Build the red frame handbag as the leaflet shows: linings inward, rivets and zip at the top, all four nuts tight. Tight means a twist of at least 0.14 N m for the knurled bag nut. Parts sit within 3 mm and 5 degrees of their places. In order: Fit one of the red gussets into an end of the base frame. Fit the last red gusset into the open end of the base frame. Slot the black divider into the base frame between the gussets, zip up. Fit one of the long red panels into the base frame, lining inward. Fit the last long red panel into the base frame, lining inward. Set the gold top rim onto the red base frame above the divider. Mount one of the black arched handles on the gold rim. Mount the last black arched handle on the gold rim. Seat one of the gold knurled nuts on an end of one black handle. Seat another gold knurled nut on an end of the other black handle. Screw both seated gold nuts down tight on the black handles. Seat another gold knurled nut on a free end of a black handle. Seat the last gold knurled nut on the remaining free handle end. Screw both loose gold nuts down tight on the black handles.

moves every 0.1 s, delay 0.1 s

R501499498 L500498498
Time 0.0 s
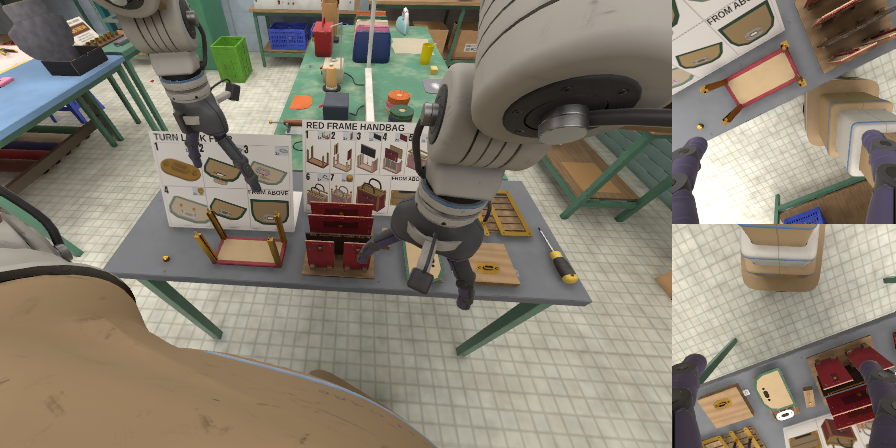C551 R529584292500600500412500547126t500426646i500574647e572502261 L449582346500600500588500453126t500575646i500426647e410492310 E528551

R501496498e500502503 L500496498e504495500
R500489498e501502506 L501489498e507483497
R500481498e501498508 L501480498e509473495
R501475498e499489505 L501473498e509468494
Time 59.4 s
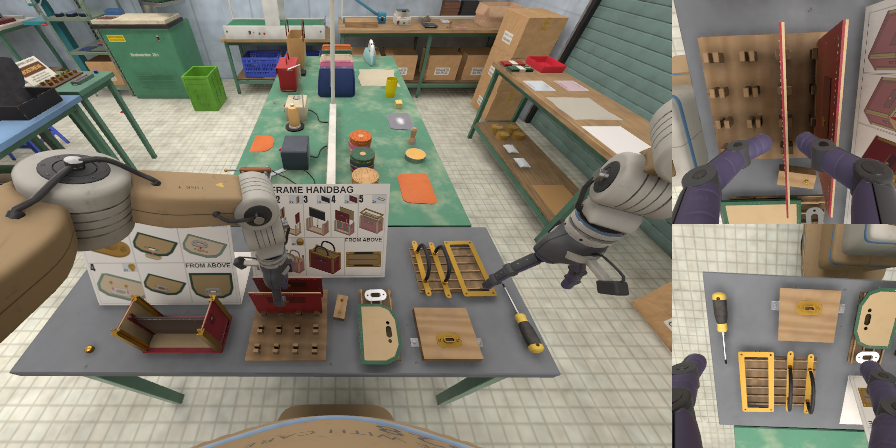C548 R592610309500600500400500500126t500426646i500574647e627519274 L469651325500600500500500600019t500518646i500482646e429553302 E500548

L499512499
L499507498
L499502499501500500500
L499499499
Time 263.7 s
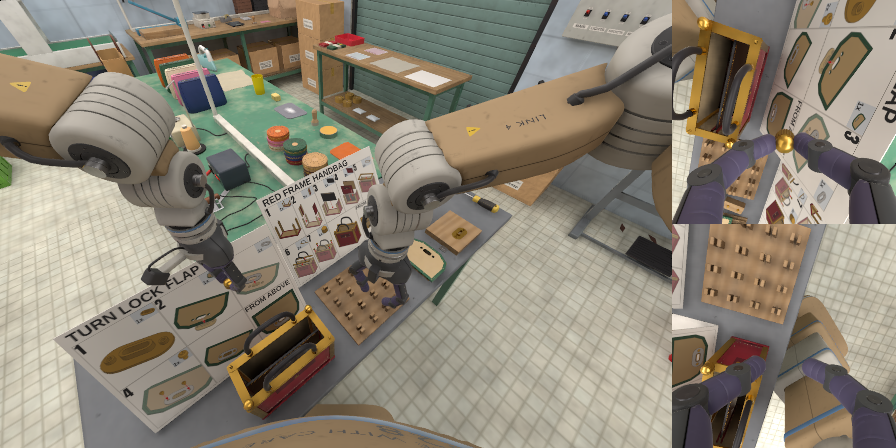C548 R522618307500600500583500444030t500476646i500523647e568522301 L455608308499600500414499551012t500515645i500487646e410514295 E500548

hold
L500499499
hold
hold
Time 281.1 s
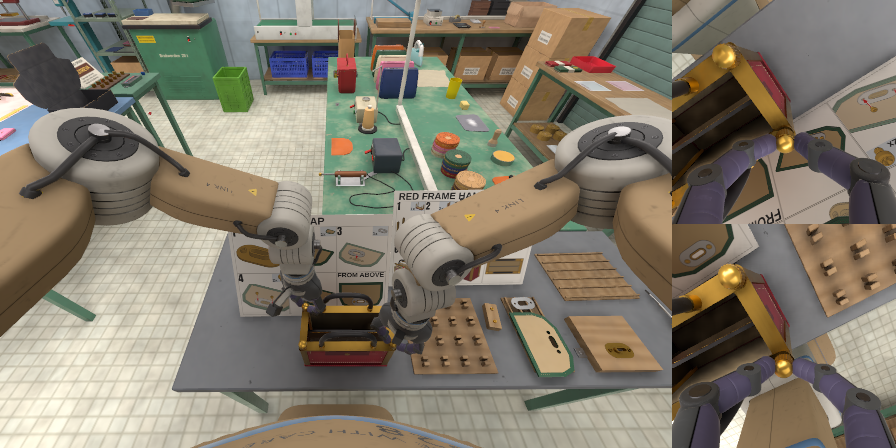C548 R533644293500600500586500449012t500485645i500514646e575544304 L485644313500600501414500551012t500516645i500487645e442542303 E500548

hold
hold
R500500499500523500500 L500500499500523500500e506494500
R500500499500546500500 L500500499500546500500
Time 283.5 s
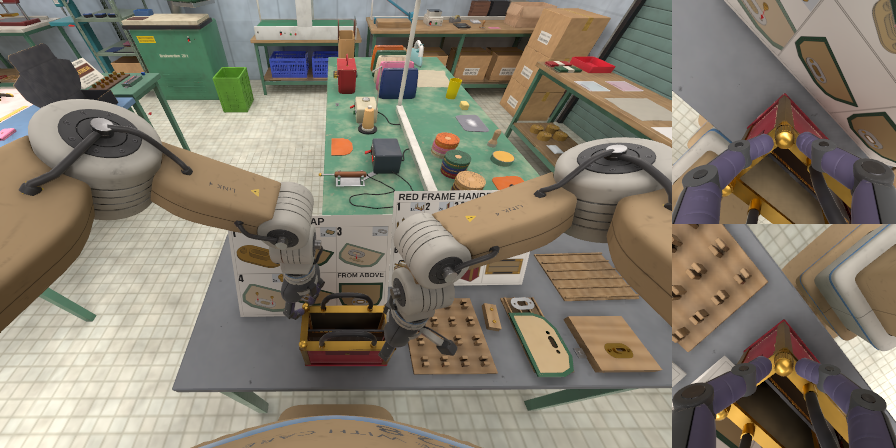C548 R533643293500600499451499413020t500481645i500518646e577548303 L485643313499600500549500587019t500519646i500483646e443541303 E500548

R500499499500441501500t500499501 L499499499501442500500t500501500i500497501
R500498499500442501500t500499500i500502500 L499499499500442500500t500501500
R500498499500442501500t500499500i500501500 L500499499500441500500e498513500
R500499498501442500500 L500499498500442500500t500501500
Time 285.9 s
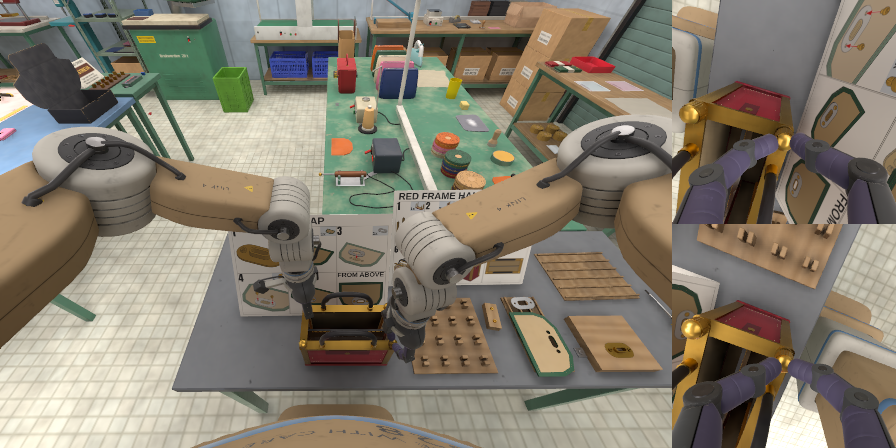C548 R533642293500600500522500403004t500490644i500511645e575543304 L484643314500600500478500597008t500513645i500488645e439546303 E500548

R500502499500559500500t500506498i500487495 L499500499501559500500
R500502499500558500500t500502500i500493498 L500500499501558500500
R500502499500559500500t500501500i500496499 L499500499500558500500e510485499
R500502499500555500500 L499500499500554500500
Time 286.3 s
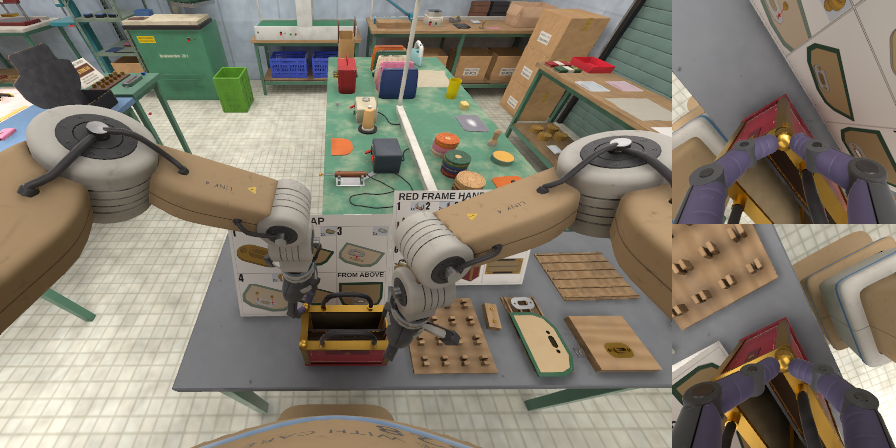C548 R533642293500600500434500425007t500488645i500512645e578548304 L484643314500600500566500575008t500513645i500488645e443539303 E500548

R500502498500536500500 L500500499500535500500
hold
hold
R500502498499500500500 L499500499500500500500
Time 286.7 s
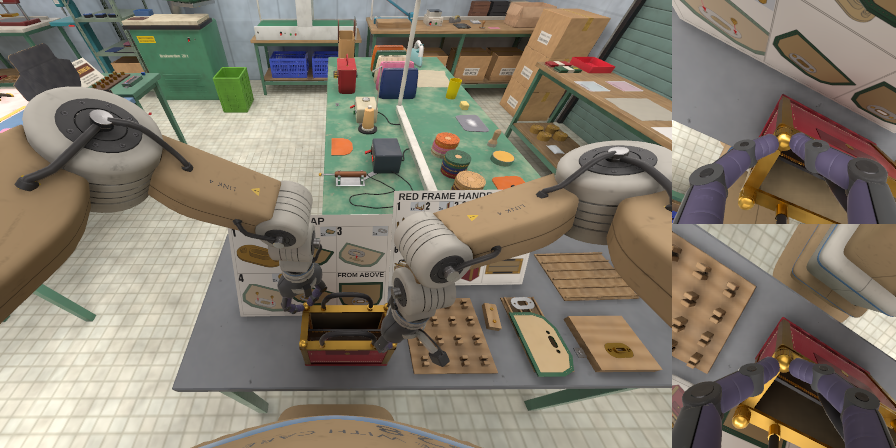C548 R533642293500600501414500449007t500488645i500512645e578549303 L484643314500600500586500551008t500513645i500488645e445537303 E500548

hold
hold
R500501498i500496499 Lt500484492i500525487
Rt500501500i500499500 L500499499t500494498i500509497
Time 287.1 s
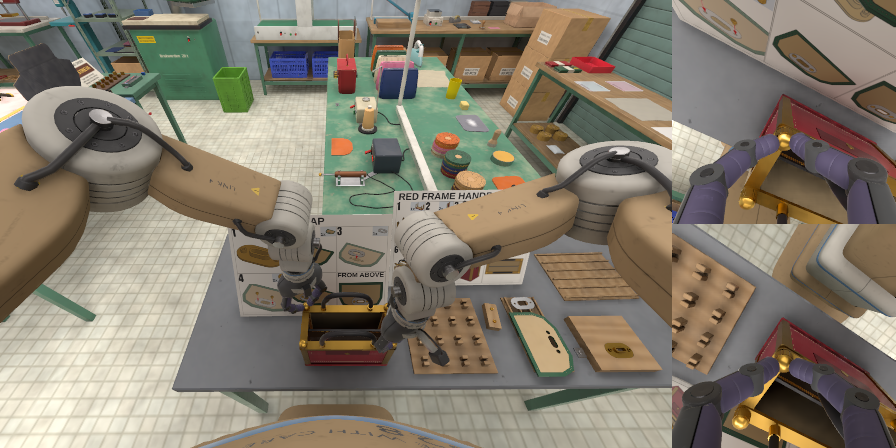C548 R533642293500600500414500449007t500488645i500512645e578549303 L484643314500600500586500551007t500512644i500489645e445536303 E500548

Rt500499500i500501500 Lt500502500i500499500
R500501498500496500500t500497500i500503500 L500500499500496500500t500504500i500497500
R500501498500477500500t500495500i500505500 L500500499500476499500t500505501i500496500
R499500498500456500500i500504500e495493501 L500500499500455499500
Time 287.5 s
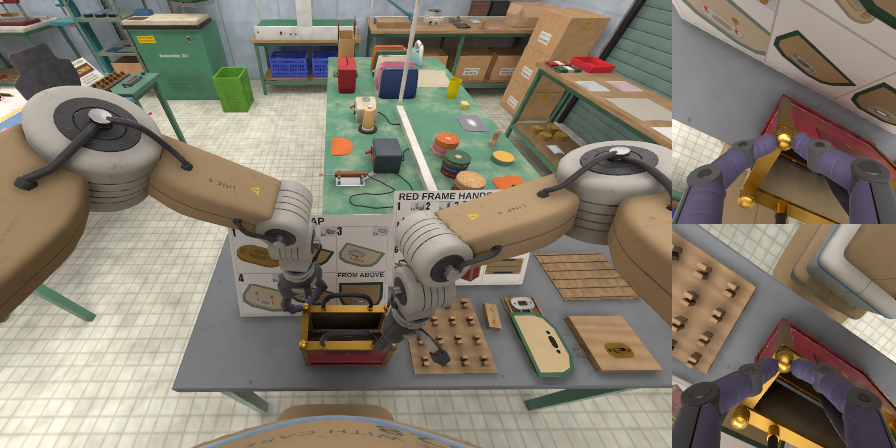C548 R533643293500600500421500439013t500485645i500515645e578549303 L484643314500600500579500561014t500516644i500485646e444537303 E500548

R499499499500444500500t500497500 L499499498500443500500t500501500
R499499499500442500500t500498500i500502500 L499499498500442501500
R500499498500442500500t500498501i500502501 L500499498500442500500i500498500
R500498498501442500500t500498501i500502501e495489501 L500499498500442500500t500502501
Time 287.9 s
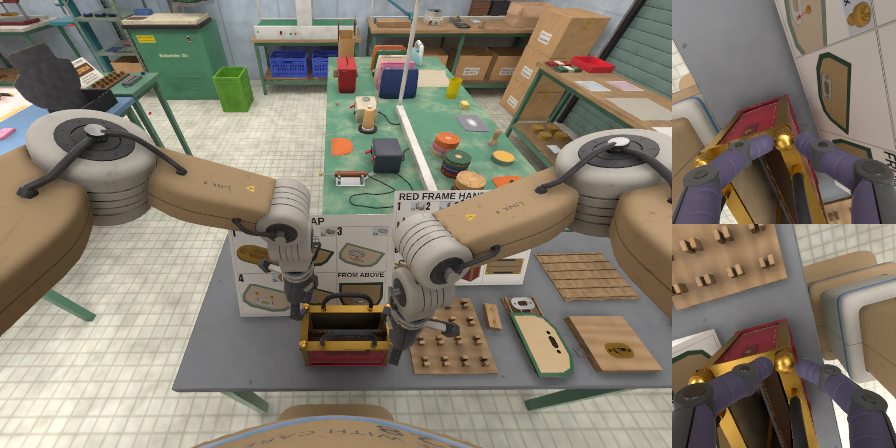C548 R533643293500600500489500401019t500482645i500518646e576546303 L484643313501600500510500600017t500517645i500483646e440543303 E500548

R500498499501441500500t500498501 L500499499500441500500t500503501i500497500
R500499499500441500500 L499499499500441501500t500503501
R499499499500441500500i500501500 L499499499500441501500e499512499
R500499499500446500500t500499500 L500499498500446500500
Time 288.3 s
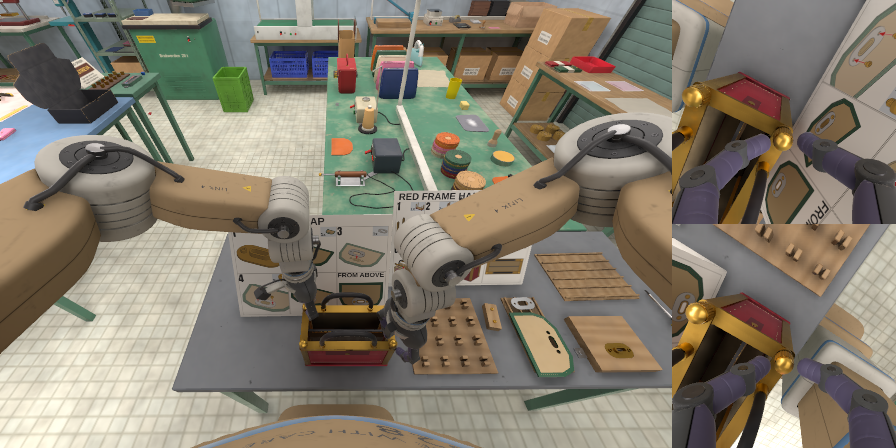C548 R533643293500600500566500425022t500480646i500519646e574542304 L484643313500600500433500574022t500520646i500481646e438549303 E500548

R500498499500464500500 L500499498500465500500
L500499499500486500500
hold
hold
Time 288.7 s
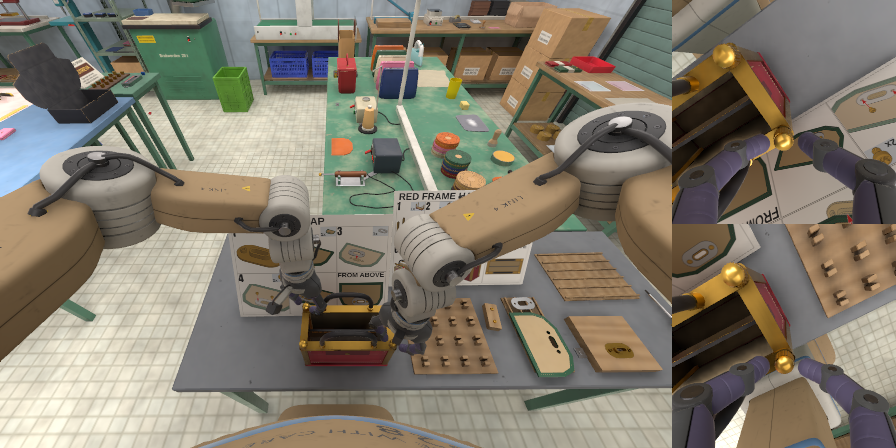C548 R533643293500600500586500450024t500479646i500520646e573540304 L484643314500600500413500549023t500520646i500480646e438551303 E500548

R500500499t500504500i500496500 Lt500496500i500504500
R500501499 L499500498
R500501498t500504500i500496500 Lt500496500
Rt500504500i500496500 Lt500496500i500504500
Rt500504500i500496500 Lt500496500
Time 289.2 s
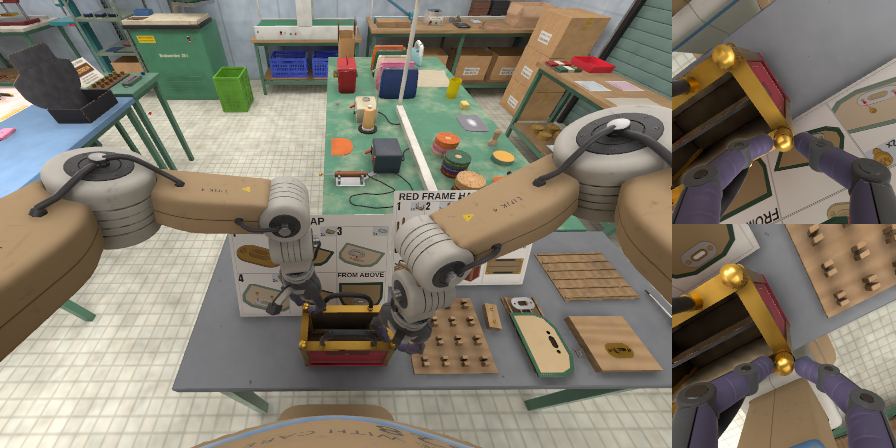C548 R533643293500600500586500449016t500483646i500516646e573541304 L484643313500600500413500550016t500516646i500484646e438551302 E500548

R500499499500503500500t500501500i500499500 L500499499501504500500t500497499i500505499
R500499499500523500500t500509496i500486494 L500499499501523500500t500488495i500519492
R500499499500544500500t500518491i500473486e504505500 L500499498500544500500t500479489i500531483
R500499499500555500500t500524487i500465479 L500499499500556500500t500477487i500534479e505486501
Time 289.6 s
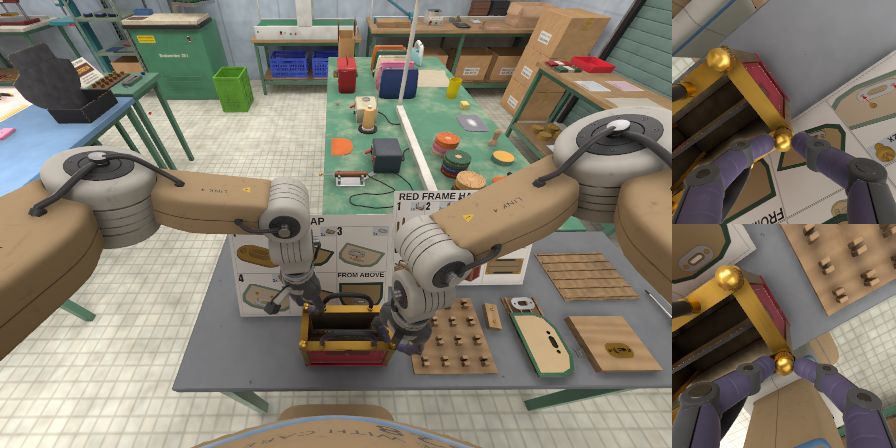C548 R533643293500600500574500433012t500485646i500514646e574542304 L484643313500600500425500566011t500514645i500486646e438549303 E500548

R500499499500559500500 L500499499500559500500t500476488i500533481
R500500499500559500500t500523488i500468481 L500499499500558500500t500477488
R500500499500558500500 L500499499500558500500
R500500499500559500500 L500499498500559500500
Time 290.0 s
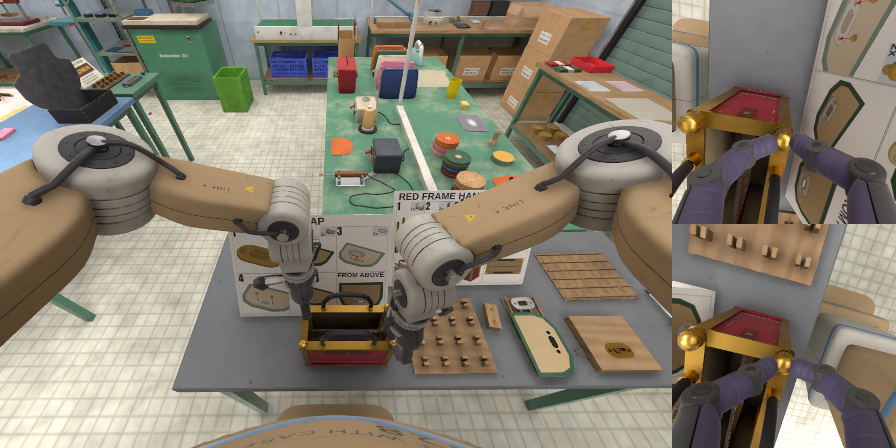C548 R533643293500600500501500400009t500487645i500512645e577546304 L484643314500600500498500600008t500512645i500487645e441543303 E500548

R500500499500558500500e503508499 L500499498500559500500
R500500499500559500500 L500500498500559500500e510486499
R500500499500554500500 L499500498500554499500t500478489i500531483
R500500499500536500500 L499500498500536499500
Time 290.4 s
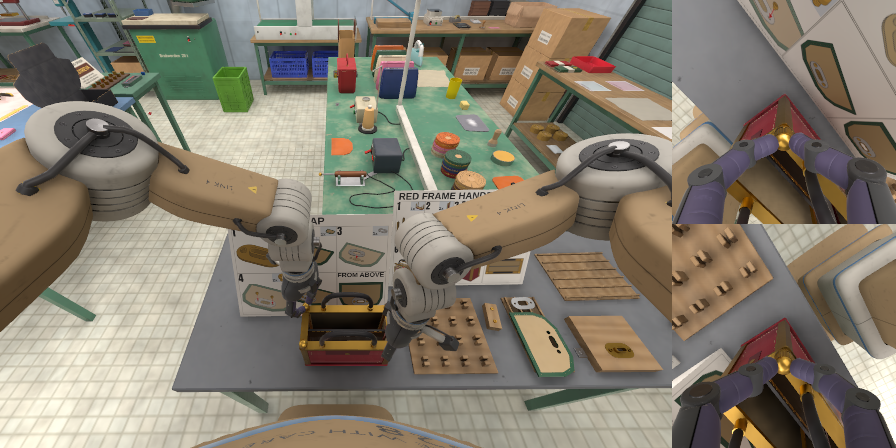C548 R533643293500600500427500432009t500487645i500512645e578549303 L485642314500600500573500569008t500512645i500488645e444537303 E500548

hold
R500500499500502499500 L499501498500502500500t500483492i500525488
Lt500487494i500519491
Lt500491497i500512495
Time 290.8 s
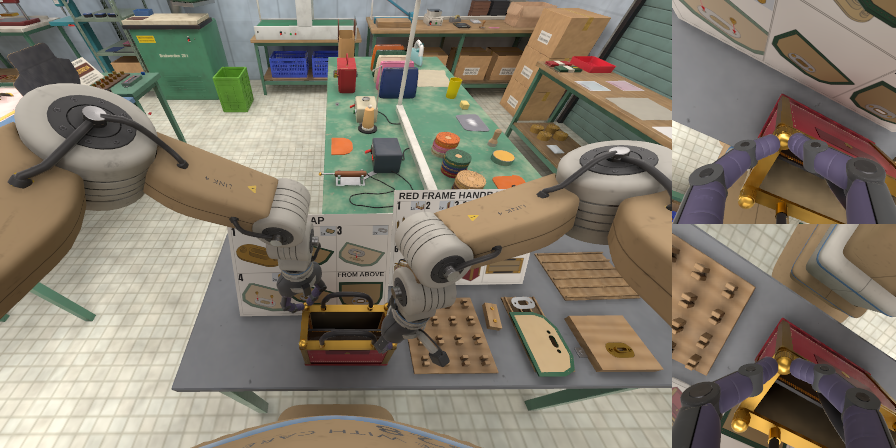C548 R533643293500600500414500449009t500487645i500512645e578549303 L484642314501600500586500551006t500512644i500489645e444536303 E500548

Rt500517492i500475487 Lt500495498i500507497
R500499499t500506498i500491497 L500501498t500498499i500503499
Rt500499500i500501500 Lt500500499i500499500
Rt500497500i500503500 Lt500502500i500498500
R500499498500496500500t500497500 L500500499500496500500t500503500i500497500
R500498498500477500500 L500500499500477500500t500503500
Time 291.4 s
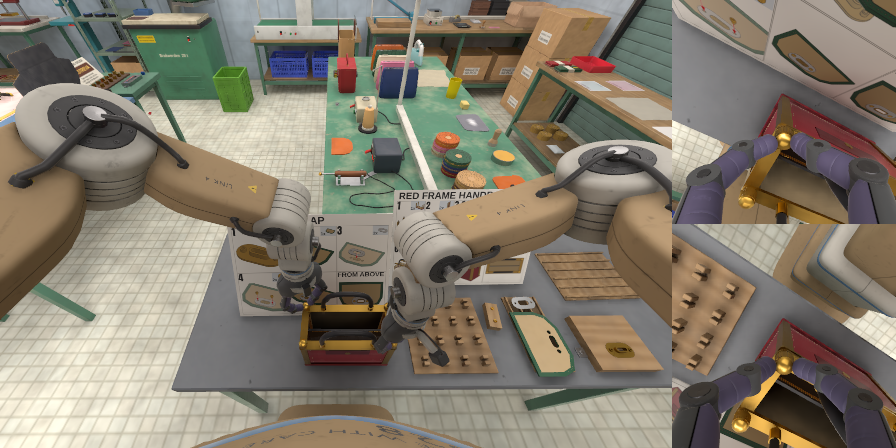C548 R533643293501600500414500449015t500484645i500516646e578549303 L484642313501600500586500551011t500514645i500486645e444536303 E500548

R500498499500456500500i500501500 L500499499500455500500i500498500
R499499499500444500500e497491501 L499499498500443500500
R499499499500442500500 L499499499500442500500
R500499498500441500500 L499499499500442501500t500501500i500499500
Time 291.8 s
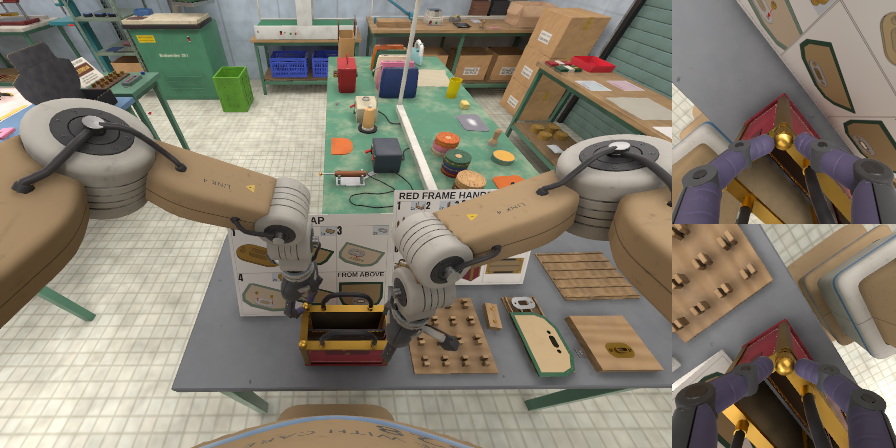C548 R533643293500600500460500408017t500483645i500517645e576547303 L484643313501600500539500592016t500517645i500484645e441542303 E500548

R500499498500442501500t500498500i500502500e498489501 L499499498500442501500t500502501i500498501
R500498499500442501500i500502501 L500499498500442500500t500502501i500497501
R500498499501441500500 L500499499501441500500t500502501i500497501e496511499
R499499499501442500500t500498501i500502501 L500499499500442501500t500502501i500498501
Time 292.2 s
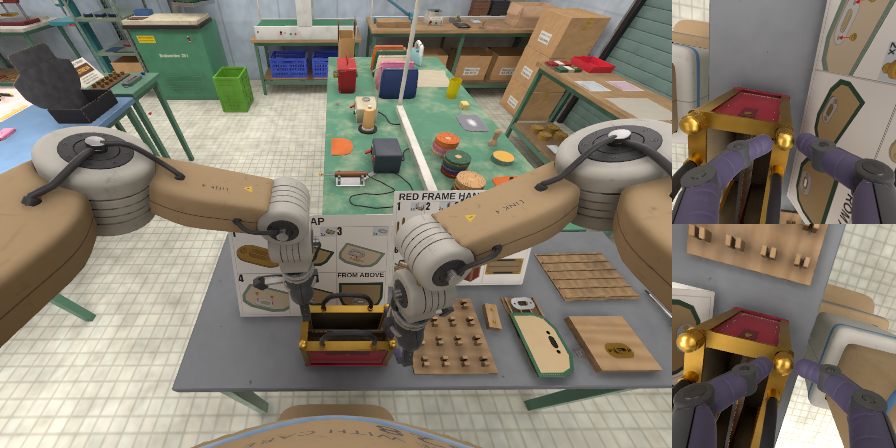C548 R533643293500600500541500409020t500481645i500518646e575543304 L484643313501600500458500591020t500519645i500482646e438548303 E500548

R499499499500446500500 L500499499500446500500
R500499499500464500500 L500499498500465500500
L499499499500486500500
hold
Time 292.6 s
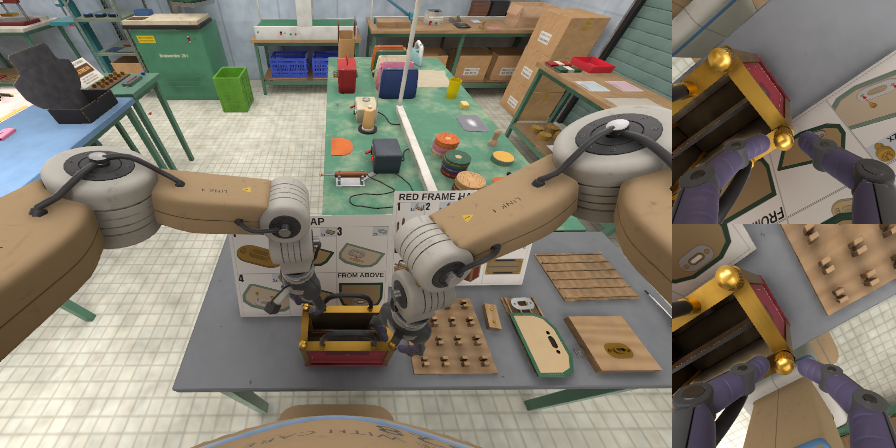C548 R533644293500600500587500450023t500480646i500519647e574541304 L484643313500600500414500550023t500520646i500480647e438551302 E500548

hold
R500499499500500500500t500505500i500495500 Lt500494500i500505500
L500499499
Rt500505500i500495500 Lt500494500i500505500
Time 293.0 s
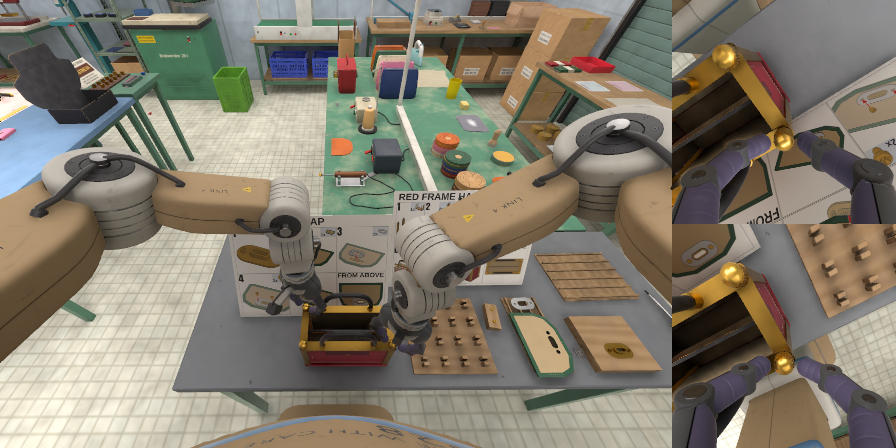C548 R533644293500600500587500450017t500483646i500517647e574541304 L484643313500600500413500550016t500516646i500483647e438551302 E500548

Rt500505500i500495500 Li500505500
Rt500505498i500493497 Lt500494497i500507497
R500499498500504500500t500514494i500480491 L500499498501503500500t500485493i500521490
R500499498500523500500t500522488i500468481 L500499498501523500500t500476487i500532481
R500499499500544500500t500524486i500465479 L500499499500544500500t500475487i500534480
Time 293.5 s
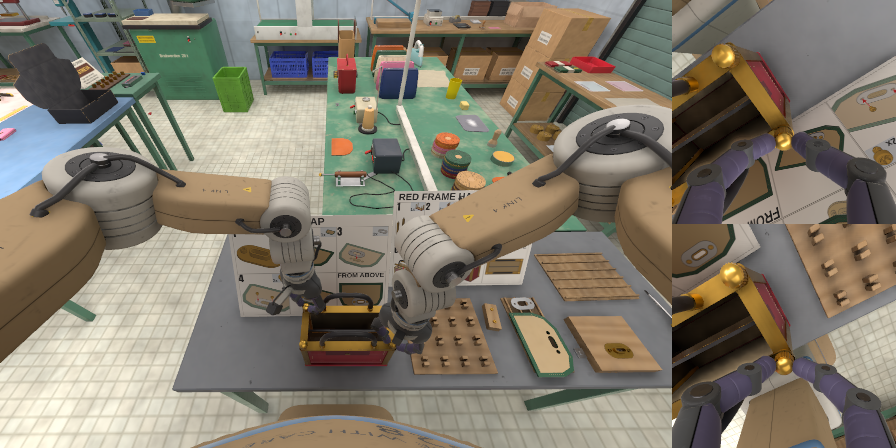C548 R533644293500600500584500446011t500486646i500514646e574541304 L484643313500600501416500554010t500513646i500487646e438550303 E500548

R500500499500556500500t500524487i500466480 L500500499500556500500
R500500499500558500500i500467481e504508500 L500500498500558500500e507487501
R500500499500559500500 L500500498500559500500t500478488i500532482
R500500499500559500500 L500500498500559500500i500531482
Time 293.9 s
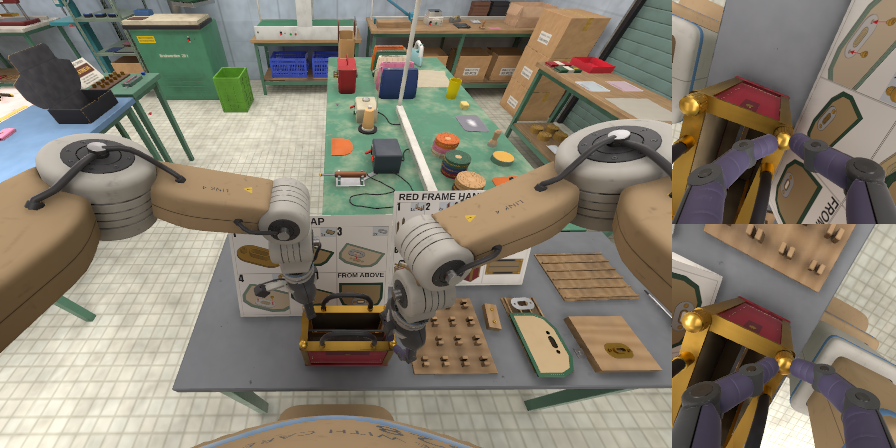C548 R533643293500600500521500402008t500488645i500513645e576545304 L485643314500600500479500598008t500512645i500488645e440544303 E500548

R500500499500558500500 L499500498500557500500
R500500498500557500500t500521489i500468482 L499500498500557500500
R500501498500558500500t500517492i500472485e503508499 L499501499500558500500t500483492i500524488e510486499
R500502499499556500500t500511495i500479490 L499502499500556500500t500488495i500519492
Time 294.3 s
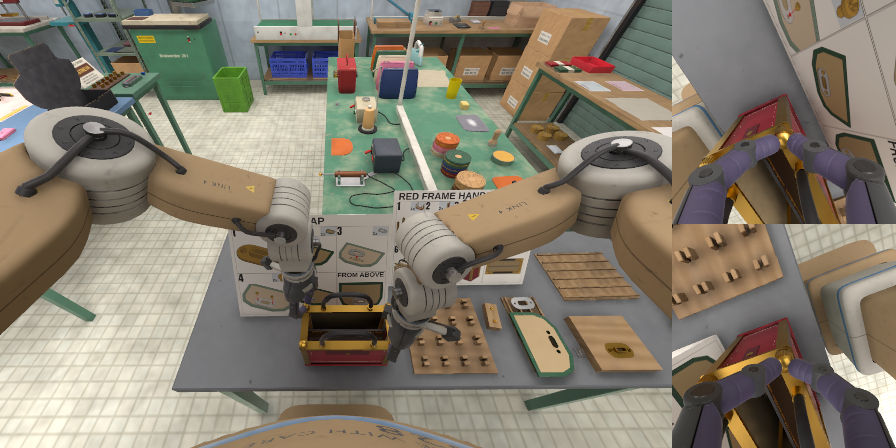C548 R533642293500600501443500418004t500490644i500511645e578548303 L484642314500600500557500582005t500511644i500489644e443539303 E500548

R500502499499537500500t500508498i500485494 L499501499500537500500t500492497i500513495
Rt500503499i500491497 Lt500496499i500507498
Rt500501500i500496499 L499502499t500498499i500503499
hold
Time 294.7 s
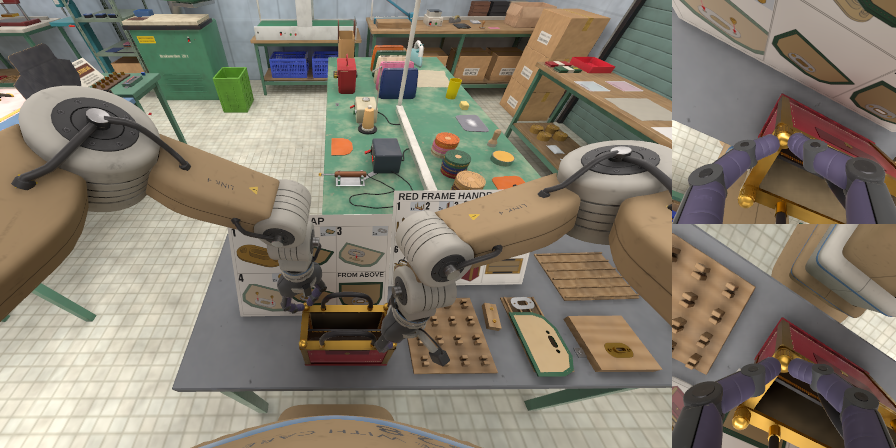C548 R533643293500600500414499449006t500489644i500511645e578549303 L484643314500600500586500551007t500512645i500488645e444537303 E500548

Rt500501500i500496499 Lt500498499i500503499
R500501498t500501500i500498500 L499501499t500499500i500501500
Rt500499500i500501500 L499500499t500501500i500499500
Rt500497500i500503500 Lt500503500i500497500
R500501498500496499500t500495500i500504500 L499500498500496500500t500504500i500496500
R500501498500477499500i500504500 L500500498500477500500
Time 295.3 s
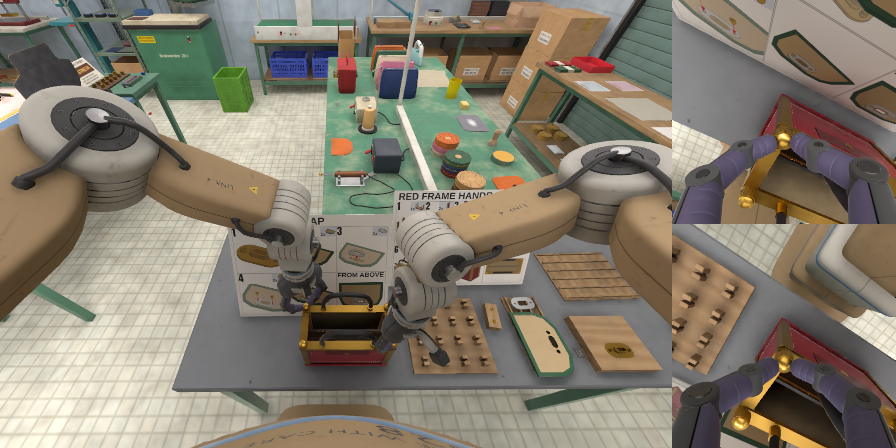C548 R533643293500600500415500448012t500486644i500515645e578549303 L484643314500600500585500552013t500515645i500485645e444537303 E500548

R500500499501455500500 L500499498500455500500t500502500
R500499499501443500500 L499499499501443500500t500502501
R499498499500441500500t500499500i500501500e495490501 L499499499501441500500t500503501i500498501
R499498499500443500500t500498501i500502501 L500499499500443500500i500498501
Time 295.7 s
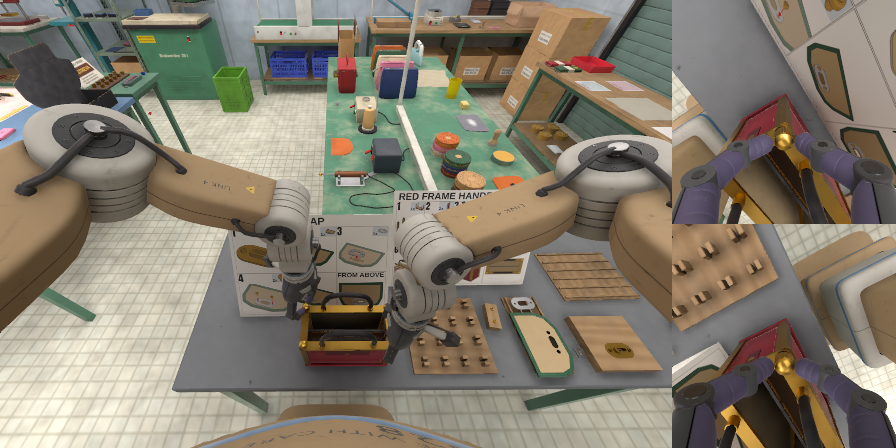C548 R533643293500600500470500405017t500483644i500517645e577547303 L484643313501600501530499595018t500518645i500483645e441542303 E500548

R499498498500442500500t500497501i500502501 L500499499500442500500i500497501
R500499498500441500500i500502501 L500499498500441500500i500498501
R500499499500441500500t500498501e496489501 L499499498500441500500t500501501e498511500
R500499499500441500500 L499499499500442500500t500501500
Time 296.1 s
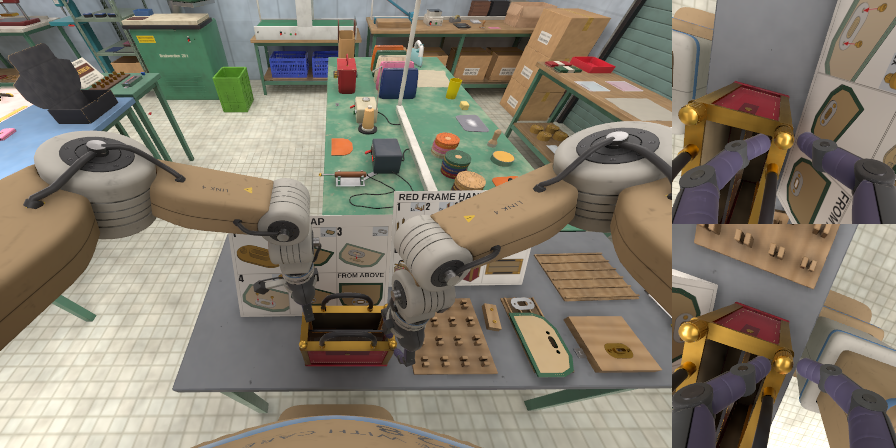C548 R533643293500600500550500414022t500480645i500519646e575543304 L484643313500600501449500586023t500520646i500480646e439548303 E500548

R500498499500446500500i500501500 L500499499500446500500t500501500
R500498499500465500500 L500498499500465500500
R500499499500486500500 L500499498500486500500
L500499499
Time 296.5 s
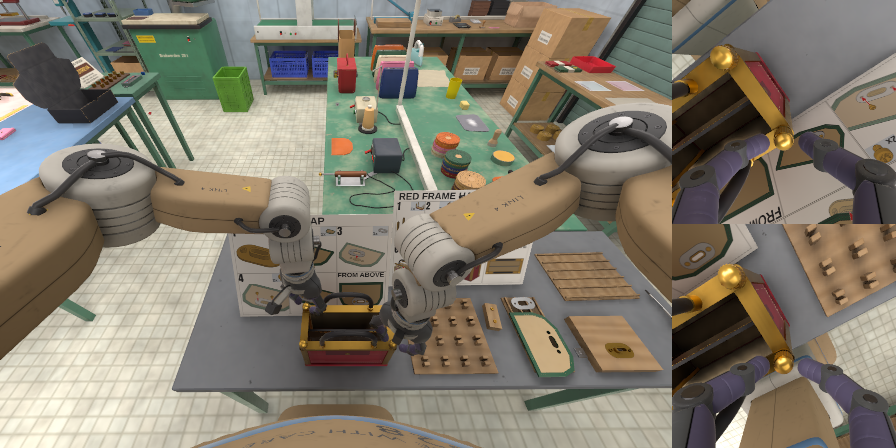C548 R533643293500600500587500450023t500480646i500520646e574540304 L484643313500600501414500550024t500521646i500480647e438550303 E500548

hold
Rt500505500i500495500 L499499499500500500500t500495500i500505500
R500500499 L499499499499500500500
R499501499501500501500t500505500 L500500499t500495500i500505500
Rt500505500i500495500 Lt500495500i500505500
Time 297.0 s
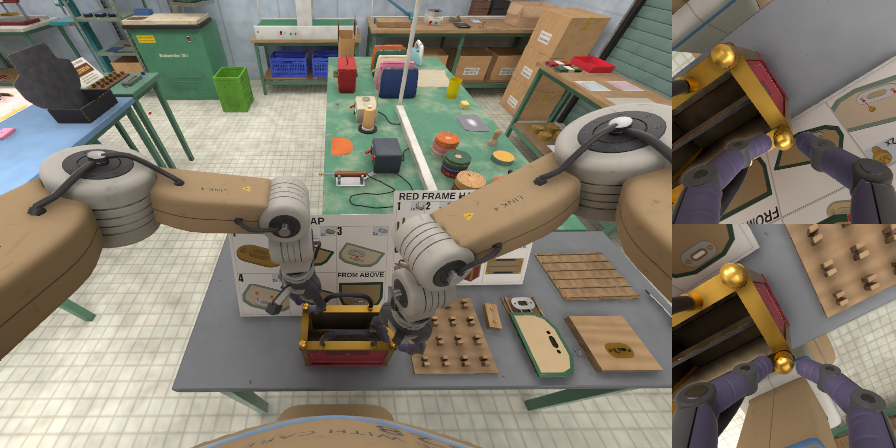C548 R533643293500600500586500450016t500484646i500516646e574541304 L484643314500600500413500550016t500516646i500484647e438550303 E500548

Rt500504499i500494498 Lt500495500i500501500
R500499498t500513494i500480491 Lt500492497i500513495
R500499498500504500500t500521489i500468482 L499500498500504500500t500483491i500527486
R500499499500523500500t500524487i500465479 L500500498500523500500t500476486i500536478
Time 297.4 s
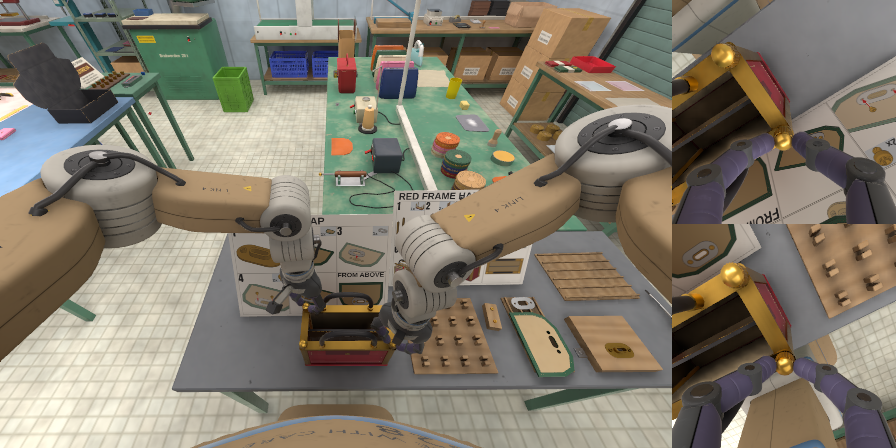C548 R533643293499600501586501449011t500486646i500514646e574541304 L484643314500600500414500550012t500514646i500485647e438550303 E500548

R500500499499544500500i500466480 L500500498500544500500
R500500499499556500500e504509499 L500500498500556500500i500534480
R500500498500559500500i500467481 L499500498500558500500
R500500498500559499500 L499500499500559500500
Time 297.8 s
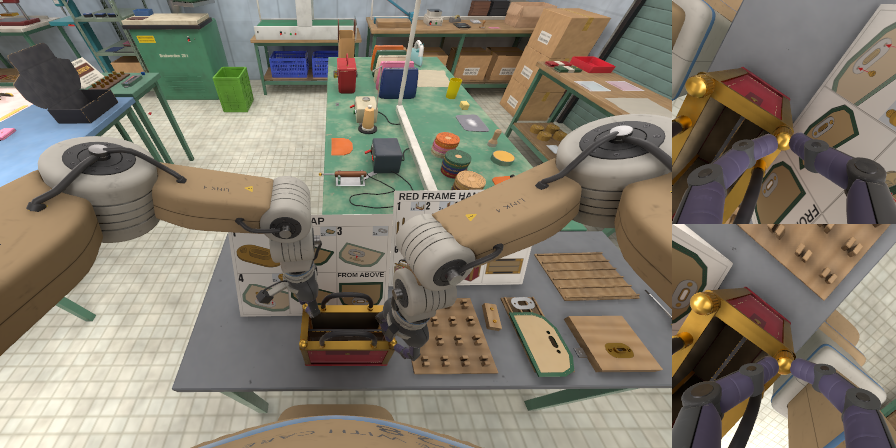C548 R533644293500600500542500409008t500488645i500513645e576545304 L485644314500600500458500591008t500512645i500488645e440547303 E500548

R500500498500560500500 L499500499500560500500t500479489i500532482
R500500499500559500500e503510499 L499500498500560500500
R500500499500558500500i500469482 L499502499500559500500t500486494i500525487e509487499
R499500499500558500500 L499502499500558500500t500490496i500520491
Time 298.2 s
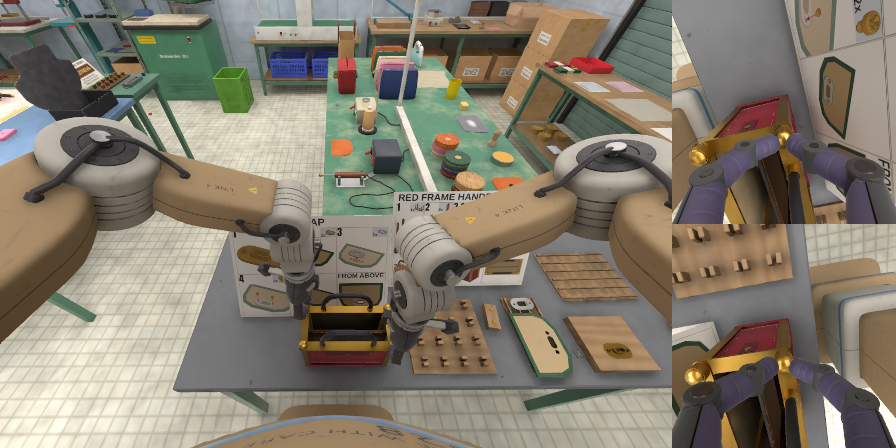C548 R533643293500600501461501408008t500488645i500512645e577548304 L484643314500600500539500592004t500510643i500489645e442541303 E500548

R500501499500555500500e499505499 L499502499501555500500t500494498i500514495
R500501499499536500500t500518491i500474486 L499502499500535500500t500498500i500507498
Rt500513494i500481491 L499502499500515500500t500499501i500505499
Rt500509497i500486495 Lt500499500
